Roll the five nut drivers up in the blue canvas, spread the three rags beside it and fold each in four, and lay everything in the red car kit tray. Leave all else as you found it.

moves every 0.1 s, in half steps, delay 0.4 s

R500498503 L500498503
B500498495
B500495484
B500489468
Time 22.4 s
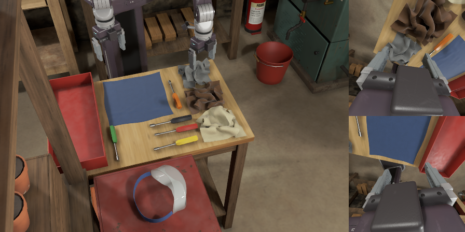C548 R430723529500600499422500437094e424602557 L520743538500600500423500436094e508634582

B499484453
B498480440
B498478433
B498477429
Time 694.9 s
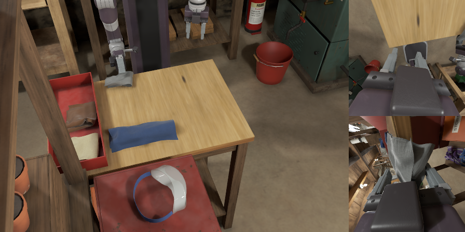C548 R433775549524526406494597525090e421694587 L514731567496600494401496510049e513613604

R498492512
R498492509500500500495
R499492507
R499492507503500500495
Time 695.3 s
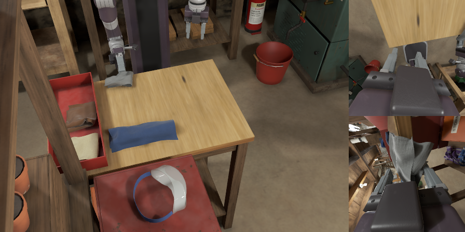C548 R433773552523526406493597525082e421693587 L514731567496600494401496510049e513613604

R499490507504500501500
R499490504504500501494
R500490503
R500490503502500501495
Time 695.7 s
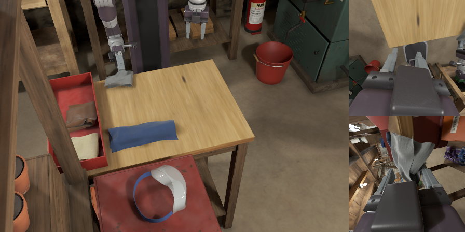C548 R432772554523526406494596526072e420692587 L514731567496600494401496510049e513613604

R500492503
R499494502502500501500
hold
R500496503
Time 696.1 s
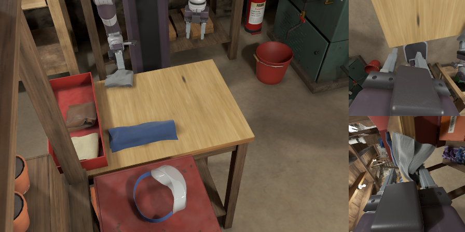C548 R432770555523529407493596528061e420689587 L514731567496600494401496510049e513613604

hold
hold
hold
R500494500503500500493
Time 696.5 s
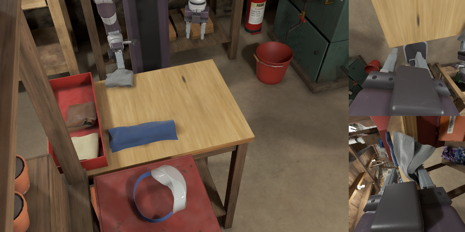C548 R432769555523531408492595530056e420687586 L514731567496600494401496510049e513613604

R500490500506500500500
R501488498507500501493
R501486498506500502500
R501488496506500502497
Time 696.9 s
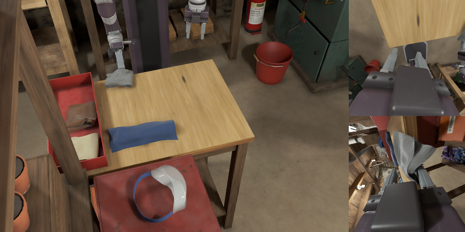C548 R432769555523531408492595530056e420687586 L514731567496600494401496510049e513613604

R502490494504500501494
R502490491504500501500
R503492490504500501500
R505494488504500501500
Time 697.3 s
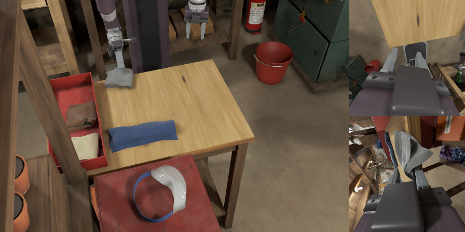C548 R432767555523536409491593535039e421683584 L514731567496600494401496510049e513613604

R504498485504500501500
R503500487504500501500
R503500490504500501497
R502498494502500501497
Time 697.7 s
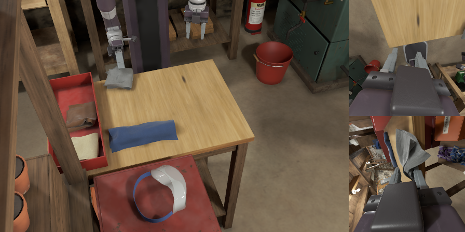C548 R433765552522539411491592538036e422678583 L514731567496600494401496510049e513613604

hold
R499498502500500500500
hold
hold
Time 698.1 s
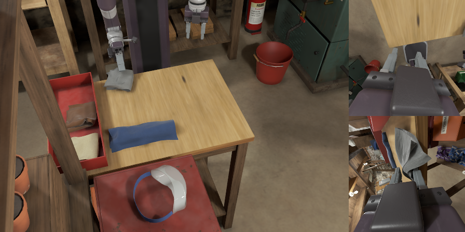C548 R433766549522542412490591541033e423676582 L514731567496600494401496510049e513613604

R502498501
hold
hold
hold
R500500503500500500494
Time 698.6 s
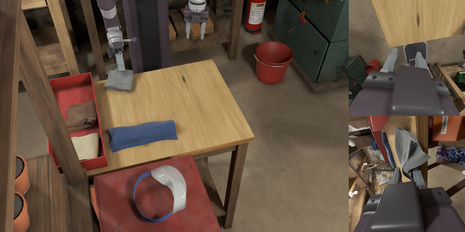C548 R433766549522542412490591541033e423675582 L514731567496600494401496510049e513613604

R499504504
R499506504500500500493
R499506504
R500506506500500500495
R500506506500500500492
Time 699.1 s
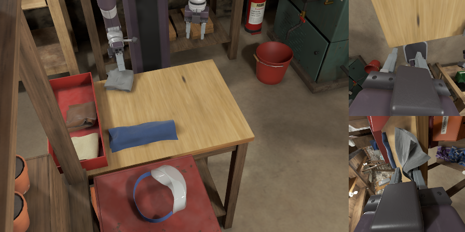C548 R433766549522542412490591541026e423675582 L514731567496600494401496510049e513613604

R499504504500500500495
R499504504500500500497
R499504504500500500497
hold
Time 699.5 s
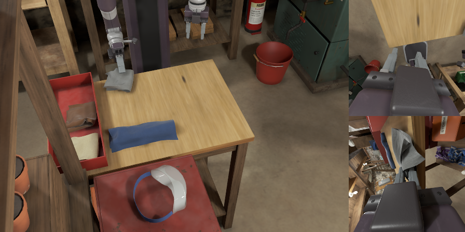C548 R433767550522542412490591541014e423677582 L514731567496600494401496510049e513613604

R500500503
R500500503
R500500503500500500497
R500500503
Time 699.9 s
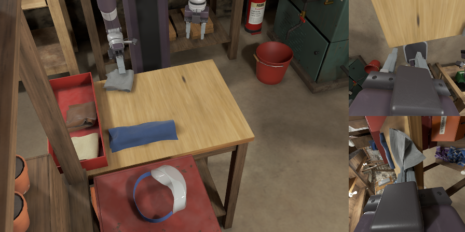C548 R433769550522542412490591541006e423679582 L514731567496600494401496510049e513613604

hold
R499500502
hold
hold
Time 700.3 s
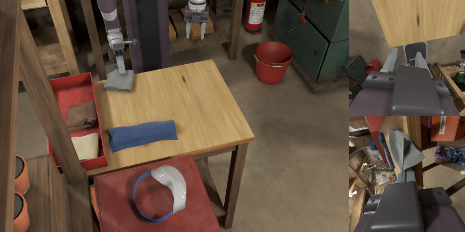C548 R433769551522543412490591541006e423679582 L514731567496600494401496510049e513613604

hold
R500498503
R501488498497500500500
R502472491
R504456485496500499500
R506446481496500499500
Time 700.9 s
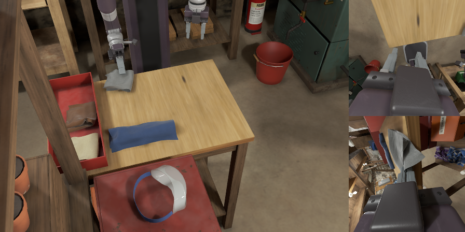C548 R433769551522543412490590541006e423679582 L514731567496600494401496510049e513613604

R505444478494500498500
R507446477493500499500
R507450477491500498500
R508452475491500498500
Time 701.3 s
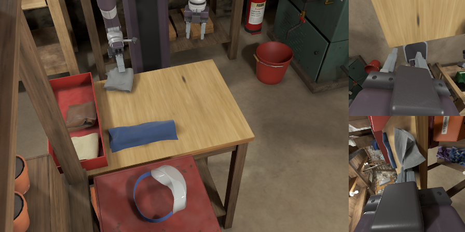C548 R433764549522541411490591540006e423675582 L514731567496600494401496510049e513613604

R505454478493500499500
R504452480493500499500
R504448483494500498500
R505444488
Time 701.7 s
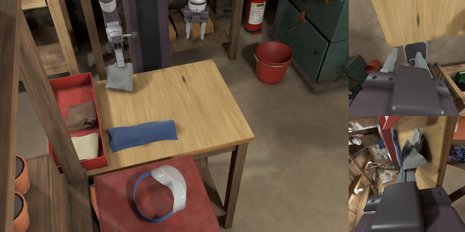C548 R435753544522537410491593536006e424665581 L514731567496600494401496510049e513613604

R503440490497500500500
R502438491497500500500
R502446494
R503456497
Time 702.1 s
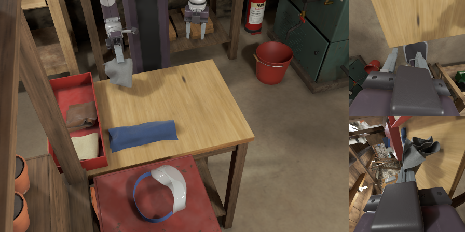C548 R436743539523533408492594532006e424657581 L514731567496600494401496510049e513613604

R501472498497500500500
R500486500
R499496502498500499500
hold
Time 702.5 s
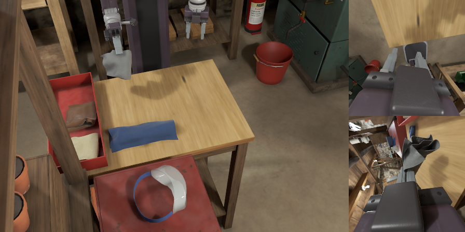C548 R436731537523532408492595531006e424644583 L514731567496600494401496510049e513613604

hold
hold
hold
B501497500
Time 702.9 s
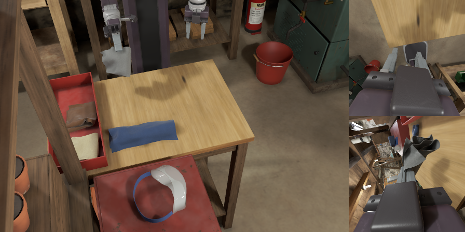C548 R436727537523531408493595530006e424641584 L514731567496600494401496510049e513613604

B503489500
B506476500
R494500498 B509462500
B512451501
B514444501
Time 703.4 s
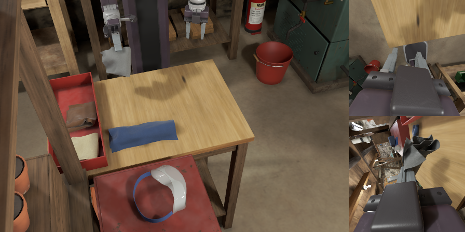C548 R436727537523531408493595530006e424641583 L513731567496600494401496510049e513613604

B515440500
B515440500
B514445500
B512453500
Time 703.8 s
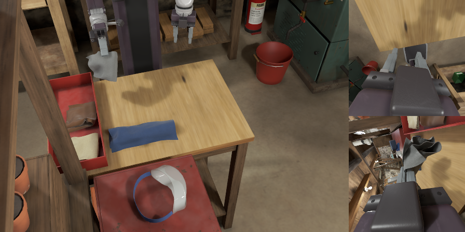C548 R420727528523531408493595530006e410641576 L497731558496600494401496510049e499614597

B510463500
B507475500
B503489500
hold
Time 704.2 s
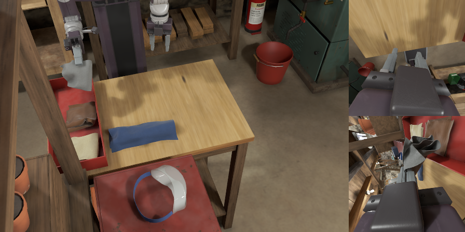C548 R397727516523531408493595530006e388641564 L475731546496600494401497509049e477613585

hold
hold
hold
hold
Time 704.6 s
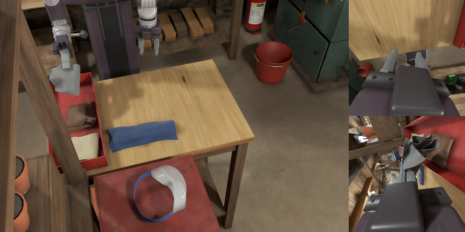C548 R389727511523531408493595530006e378641558 L466731541496600494401497509049e467613579

hold
hold
hold
hold
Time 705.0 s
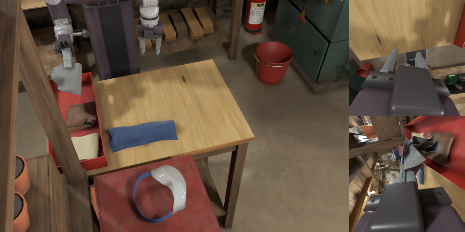C548 R390727512523531408493595530006e378641559 L467731542496600494401496510049e467613579

hold
hold
hold
R502506501503490503500
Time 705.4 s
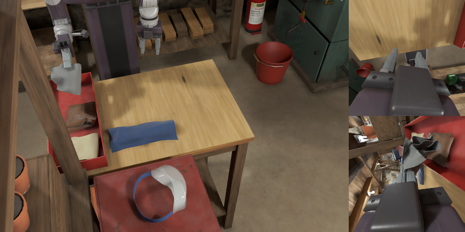C548 R390727512523531408493595530006e378641558 L467731542496600494401496509049e467613579

R504516501507482504500
R503524500510474503500
R504530501513470503500
R504532501513468503500
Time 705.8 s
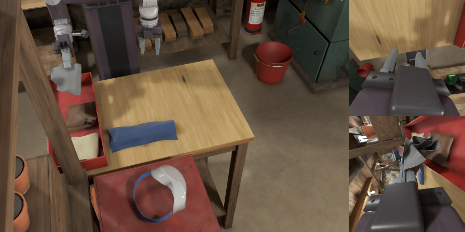C548 R390727512524531408492595530006e378641558 L467731542496600494401496509049e467613579

R503534503512470505500
R505536504512470508500
R505536504512472508500
R503532503512478508500
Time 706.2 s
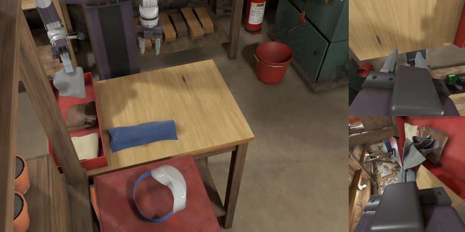C548 R391733511540539417483592535006e369642556 L467731542496600494401496509049e467613579

R500524503508484506500
R502512504505490504500
hold
hold
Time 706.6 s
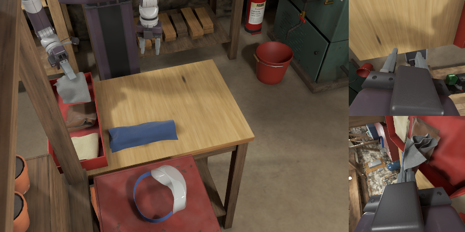C548 R392741511553548430471588538006e361645554 L467731542496600494401496509049e467613579

R502498501
hold
hold
hold
